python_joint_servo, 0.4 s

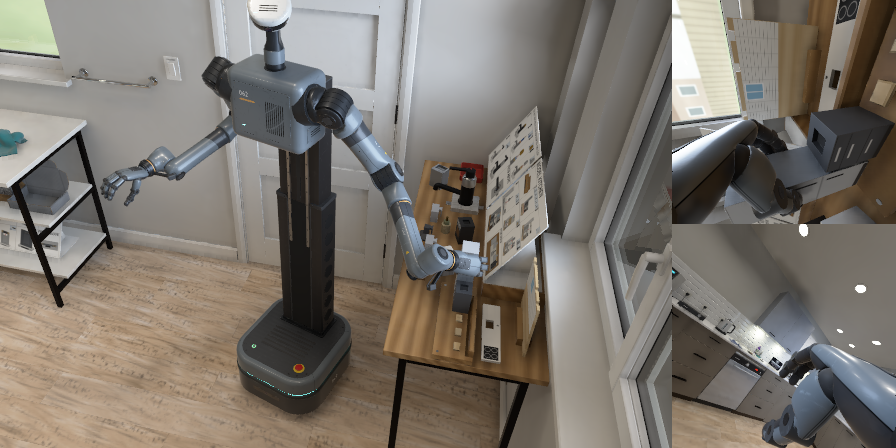R joints -42 14 8 114 -6 8 26, 401 -441 1074, 70 -13 -70, 69 -13 71, 63, tips 17 7 124, 27 86 125, 6 86 125, -16 86 121. L joints -23 31 29 72 -16 -97 51, 19 704 999, -76 -22 -61, 27 -96 0, 47, tips 17 -15 124, 26 -78 125, 6 -78 125, -15 -78 121. Torso joints 905. Base. Camera 1458 1038 2240, -69 -40 -61, -51 86 2
right.servo_j([-0.727, 0.236, 0.133, 1.982, -0.113, 0.136, 0.453])
right.gripper.move(0.063)
right.move_thumb(0.017, 0.007, 0.124)
right.move_index(0.027, 0.086, 0.125)
right.move_middle(0.006, 0.086, 0.125)
right.move_ring(-0.016, 0.086, 0.121)
left.servo_j([-0.393, 0.533, 0.498, 1.248, -0.279, -1.686, 0.895])
left.gripper.move(0.047)
left.move_thumb(0.017, -0.015, 0.124)
left.move_index(0.026, -0.078, 0.125)
left.move_middle(0.006, -0.078, 0.125)
left.move_ring(-0.015, -0.078, 0.121)
torso.move(0.905)
base.move(0.000, 0.000, 0.000)

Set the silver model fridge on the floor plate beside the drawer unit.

right.servo_j([-0.726, 0.237, 0.133, 1.980, -0.112, 0.137, 0.454])
right.move_thumb(0.017, 0.006, 0.124)
left.servo_j([-0.374, 0.536, 0.487, 1.208, -0.279, -1.671, 0.902])
left.gripper.move(0.032)
left.move_thumb(0.017, -0.037, 0.120)
left.move_index(0.026, -0.067, 0.123)
left.move_middle(0.006, -0.071, 0.122)
left.move_ring(-0.016, -0.074, 0.120)
